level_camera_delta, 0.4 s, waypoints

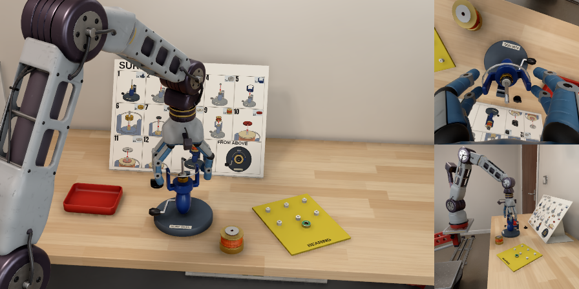R -70 817 1289, -1 100 1, -98 -1 -21, 92, tips 18 -54 146, 18 54 146, -18 54 147, -18 -53 147. Camera 952, 1 50 87, 100 -1 0

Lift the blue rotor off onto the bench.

R500503500500494500493t500503500i500495500m500497500r500503500
